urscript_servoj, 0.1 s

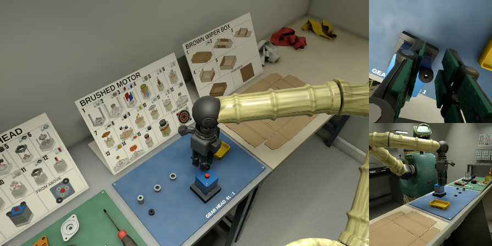R joints 137 43 62 121 -59 -80 37, 578 -130 115, 1 0 -100, 49 -87 0, 25. Torso joints 448. Camera 113 147 890, 61 -28 -74, -40 -92 1
servoj([2.3826, 0.7560, 1.0869, 2.1095, -1.0278, -1.3991, 0.6532])
rq_move(199)
set_torso([0.448])

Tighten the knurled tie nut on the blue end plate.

servoj([2.3693, 0.7588, 1.0988, 2.1161, -1.0363, -1.4001, 0.5760])
